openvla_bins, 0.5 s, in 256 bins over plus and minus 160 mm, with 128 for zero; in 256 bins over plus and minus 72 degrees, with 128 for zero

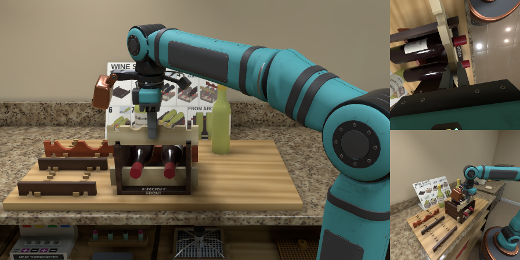R -106 6 1022, 0 93 36, 0 36 -93, 11. Camera 1450, 0 -93 -36

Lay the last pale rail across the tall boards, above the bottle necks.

128 137 131 128 128 128 0
